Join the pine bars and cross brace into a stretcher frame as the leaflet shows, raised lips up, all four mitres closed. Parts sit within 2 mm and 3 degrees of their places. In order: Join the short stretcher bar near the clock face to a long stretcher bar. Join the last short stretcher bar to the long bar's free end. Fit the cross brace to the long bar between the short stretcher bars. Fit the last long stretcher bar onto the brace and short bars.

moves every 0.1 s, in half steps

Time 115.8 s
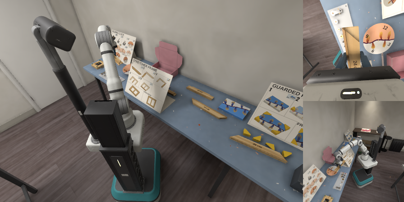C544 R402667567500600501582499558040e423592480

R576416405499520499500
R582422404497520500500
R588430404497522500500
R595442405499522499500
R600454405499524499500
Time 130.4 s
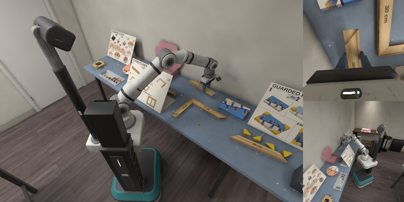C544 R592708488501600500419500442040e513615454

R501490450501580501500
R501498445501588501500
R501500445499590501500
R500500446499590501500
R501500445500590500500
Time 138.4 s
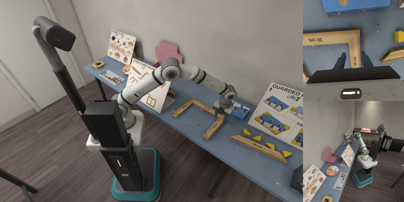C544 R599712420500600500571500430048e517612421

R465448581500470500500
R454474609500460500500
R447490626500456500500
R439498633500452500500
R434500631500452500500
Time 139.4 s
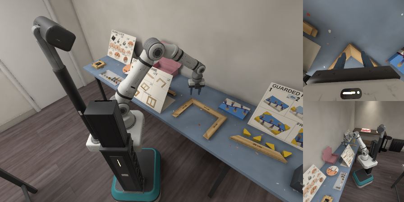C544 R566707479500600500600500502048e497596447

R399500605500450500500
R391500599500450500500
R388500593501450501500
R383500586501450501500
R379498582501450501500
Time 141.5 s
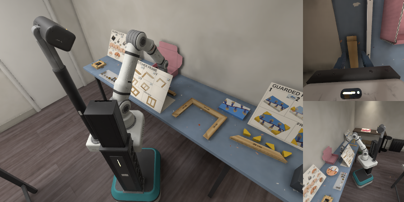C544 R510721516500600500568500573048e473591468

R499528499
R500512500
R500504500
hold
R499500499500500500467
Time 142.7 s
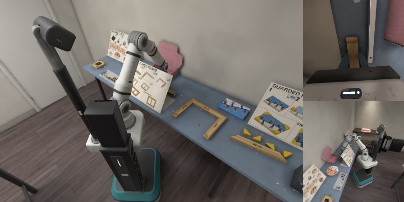C544 R510725516500600500568500573029e474593470

R500486500
R501466499500502500500
R507436495500504500500
R518418489500508500500
R547426475500522500500
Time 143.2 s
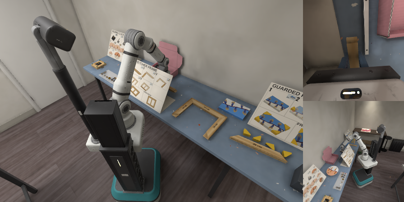C544 R512712515500600501571500570029e471588464

R578450457500538500500
R607478442499550501500
R621492433500558500500
R620500422499562499500
R616500411499564499500
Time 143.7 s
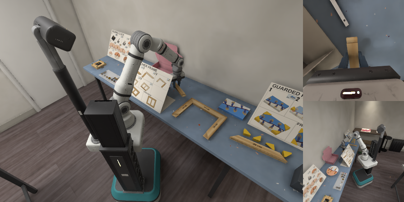C544 R539707499499600501595500531029e480589456

R609500401499566499500
R600500393499566499500
R588500386499566499500
R577500376499566499500
R566500368499566499500
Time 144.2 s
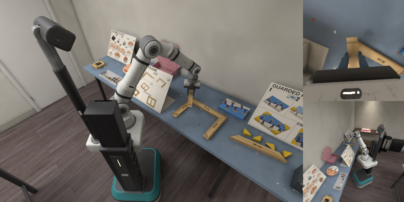C544 R561707471500600500597500474029e492592445

R556500365499564499500
R544502363499562499500
R537506367500560500500
R529526389500548500500
R519546418499536499500
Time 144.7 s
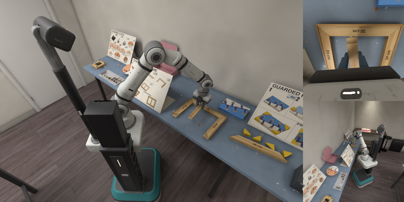C544 R571710440500600501573501432029e498593431

R510552455499518499500
R503540484499508499500
R501522499
hold
hold
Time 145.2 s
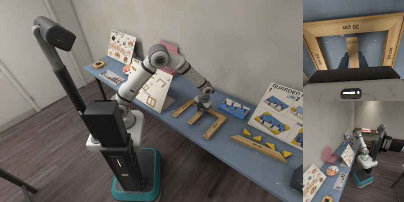C544 R572718436501600500569500428029e503597429

hold
hold
R499510501
R500522500
R500532500
R501534501
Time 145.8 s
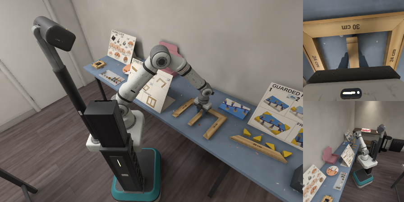C544 R572722437500600500569500428029e504598429

R502528504
R503520505
R503510503
hold
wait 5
R503508503
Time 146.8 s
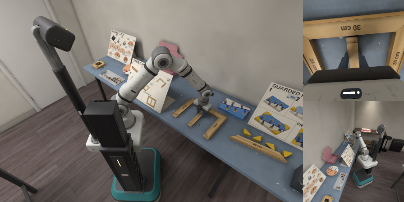C544 R572725437500600500569500428029e507601430

R504508504
R507508507
R509508508
R512508511
R513508512
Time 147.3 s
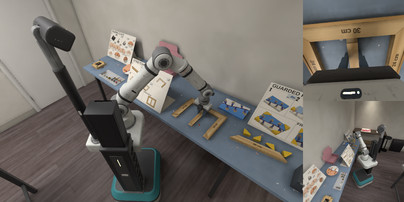C544 R574725438500600500569500428029e507601431

R512506513
R509504511
R506504505
hold
hold
hold
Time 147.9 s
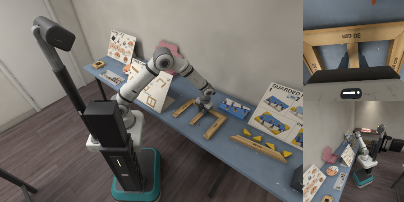C544 R576725440500600500569500428029e508602431

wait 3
R501504501500500500510
R501504501500500500509
hold
R500502500
hold
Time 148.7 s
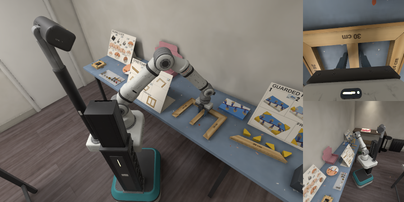C544 R576725440500600500569500428038e509603432

hold
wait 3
R500486500500500500516
R500468500
R501440499500496500500
R503422497500490500500
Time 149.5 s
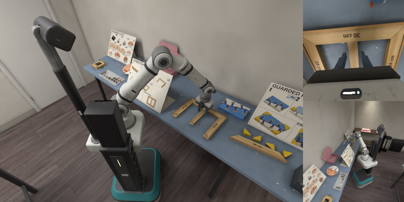C544 R576719440500600500570500429049e506600431

R506426490500478500500
R513444482500462500500
R521470473500440500500
R528488469500424500500
R530500466501416501500
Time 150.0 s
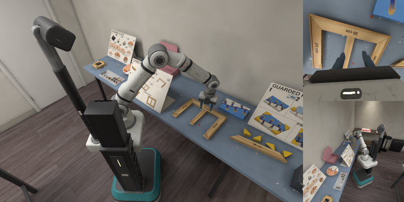C544 R580707436501600501592500461054e503597428

R532502464501414501500
R532500461501412499500
R530500463501410499500
R530500463500410500500
R533500463501410501500
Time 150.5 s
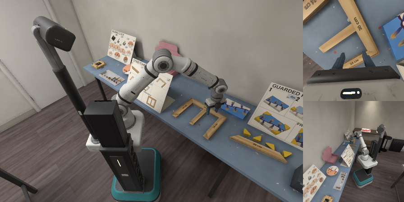C544 R588707426499600502594500535054e508601424

R530500463501410501500
R530498463500412500500
R530500463500412500500
R530500463499410501500
R532502461500410503500
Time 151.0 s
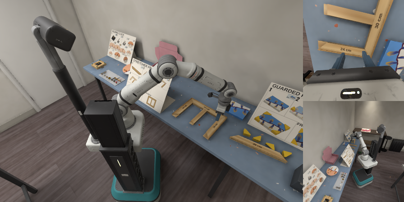C544 R596707417497600502543500590054e514608419

R532500461499412501500
R532500461500412500500
R530500463500410500500
R532500461499410501500
R532500461499412501500
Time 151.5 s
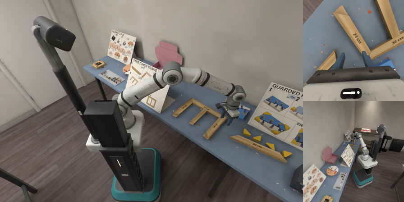C544 R604707407495600499468500595054e520616415

R532500461499412501500
R532500461499412501500
R532500461497410500500
R533500463497410500500
R533498463497410500500
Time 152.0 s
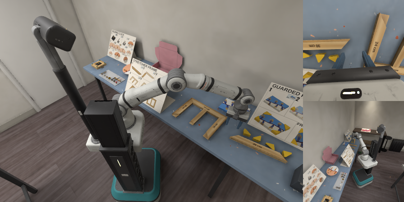C544 R612707398497600495411500546054e524624412

R533500463497412500500
R534500461499412499500
R533500463499412499500
R533500463499410499500
R533500463497410500500
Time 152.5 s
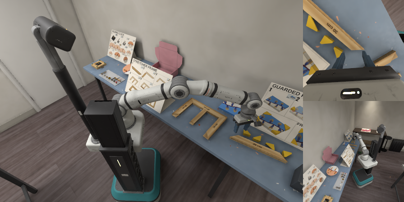C544 R620707389502600493404500471054e528633407

R532502464499414499500
R531506468499420499500
R527520473499434499500
R521534479499452499500
R515542486499474499500
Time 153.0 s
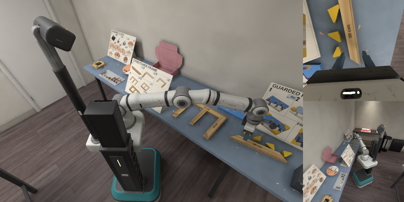C544 R627711381506600495439500421054e532646403

R508536494499488499500
R501522499
R500508500
hold
hold
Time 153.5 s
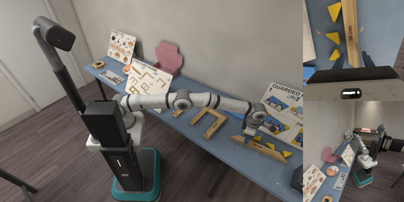C544 R628716380507600495443500418054e533649402

hold
R500508500
R503516500
R503530500
R506538500500502500500
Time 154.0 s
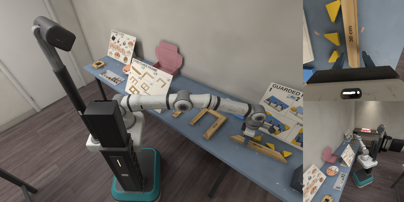C544 R628720380507600495443500418054e533651402

R503534500
R503526500
hold
R500504500
hold
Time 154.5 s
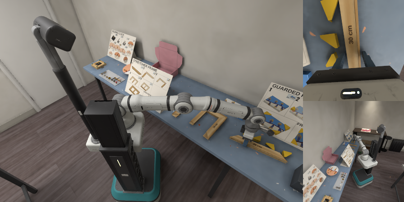C544 R629725380507600495443500418054e534655402

R500500500500500500471
hold
hold
hold
hold
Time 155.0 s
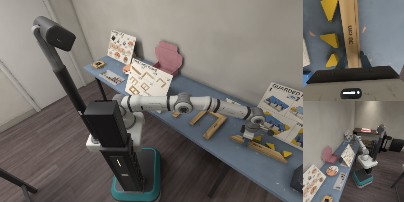C544 R629724380507600495443500418040e534655402

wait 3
R499486501
R496468502
R489438506
R478420510
R456426520501502499500
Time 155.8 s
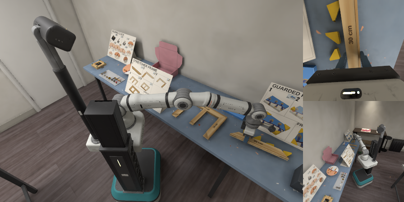C544 R627715381507600495443500418040e532645403

R435450528500504500500
R413472538500506500500
R394486545500506500500
R376494550501508501500
R367498553500508503500
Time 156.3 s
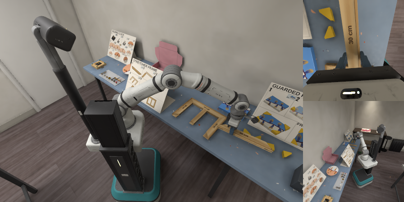C544 R604707390508600495439501421040e516612408

R367500556500508503500
R367502556500506503500
R366502555501508501500
R367502556501508501500
R369500555499508501500
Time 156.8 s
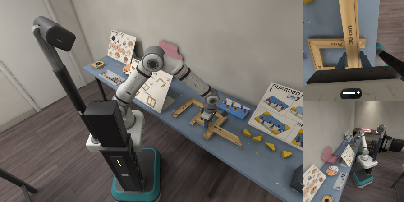C544 R572707404507600494433501425040e495591416

R369500555499506501500
R369502555500508503500
R370504553501508501500
R384514547501506501500
R412534537500504503500
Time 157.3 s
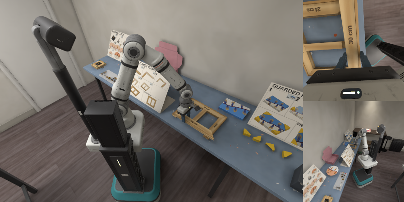C544 R540708417507600494429501430040e474580422

R446548522500504503500
R476548509
R493534502
hold
hold
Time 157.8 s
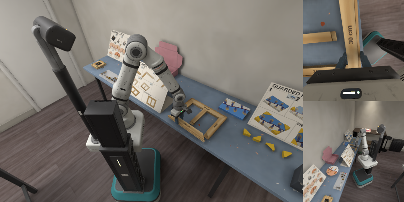C544 R532718420506600494428500431040e478581423

hold
hold
hold
R500510500
R500520500
R501532501
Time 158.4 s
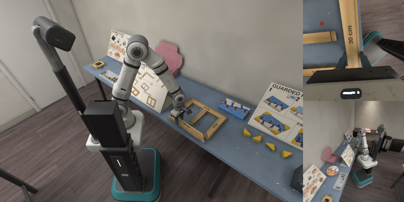C544 R532719420506600494428500431040e480582423

R503534503
R503530503
R503520503
R503512503
hold
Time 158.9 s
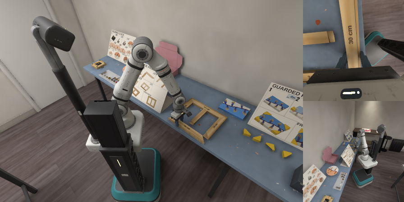C544 R533724420506600493428499431040e485584423

hold
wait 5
R506510505
R510510509
R516508515
R519508517
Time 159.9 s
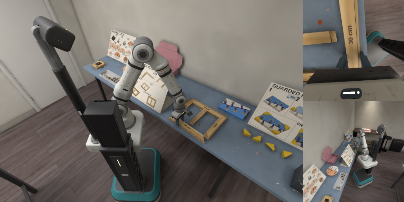C544 R534724421506600493428500431040e485585424

R522508520501500499500
R524508524
R524508524
R521506521
R518504516
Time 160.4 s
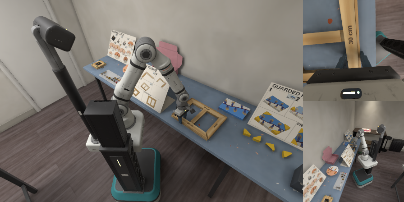C544 R539724426506600493428500431040e488586426

hold
hold
R501504501
hold
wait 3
R501504501501500499510
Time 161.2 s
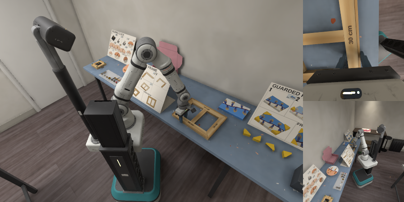C544 R541724427506600493428500431040e488586427

R501504501501500499508
hold
hold
hold
hold
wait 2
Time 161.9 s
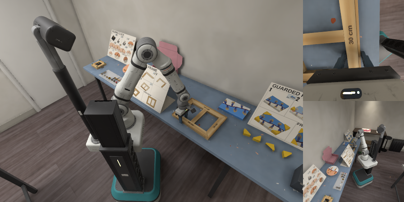C544 R541725427507600494428501431048e489587427

R500486500
R497472503
R495456512501500501500
R490454526504502504500
R488466556510504509500
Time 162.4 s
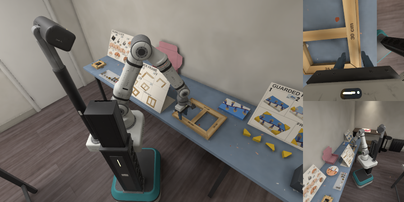C544 R540716431505600496427501432048e482583427

R481486588517508517500
R479498615521510521500
R478500625524512521500
R480502607522510517500
R485512580518508513500
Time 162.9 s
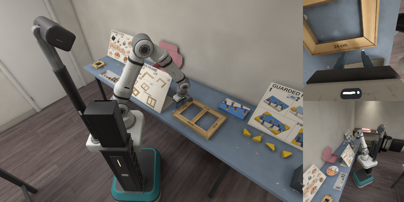C544 R535716457490599513422500438048e484585434

R494534543510504509500
R501548517506502505500
R507542498
R508522491
R506508490
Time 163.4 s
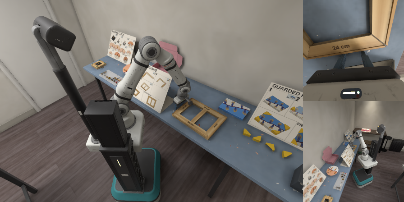C544 R535724459487598516421500439048e491589436

R507502493
R508500494
R507500493
R505500494
hold
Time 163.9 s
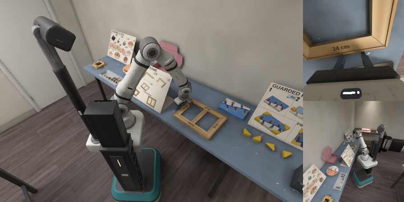C544 R537724458487598517421500439048e492590436

hold
hold
R500492500
R500482500
R501464496
R506450490
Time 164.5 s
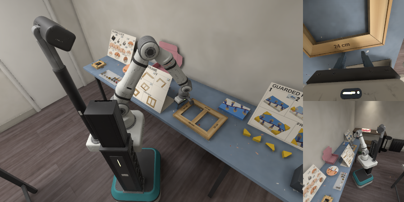C544 R537719458487598516421500439048e490588435

R523428477499500499500
R540414466497498497540
R561408452494496495540
R576414444490494494540
R587420438488492492540
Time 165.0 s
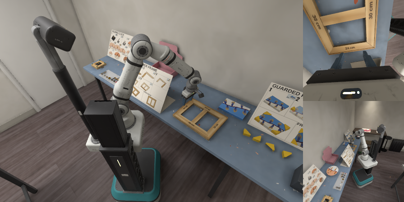C544 R550698447491599511423500437064e483584430

R588420437488492492540
R587420435490494491540
R587422438490494491533
R579430444490494491500
R568442453491494492500
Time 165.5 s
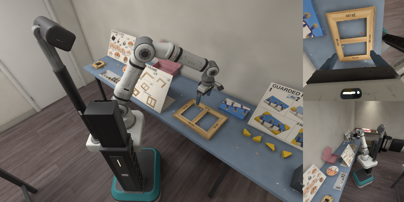C544 R572679432498600503427500432109e486585426

R546458466494496495500
R530474478496498496500
R514488491
R504494498
hold
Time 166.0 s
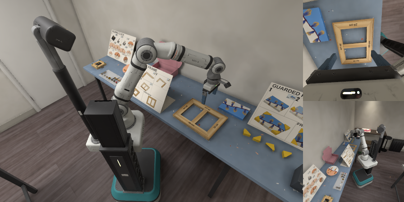C544 R577674428500600500428500431110e489586424

hold
hold
hold
hold
hold
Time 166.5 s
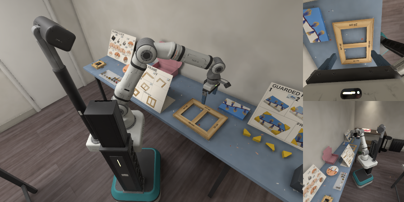C544 R577675428500600500428500431110e488586424

hold
hold
hold
hold
hold
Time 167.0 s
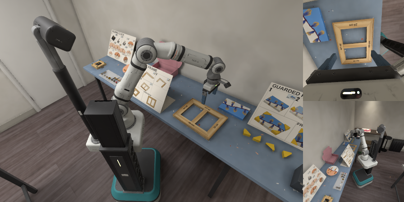C544 R577675428500600500428500431110e488586424

done
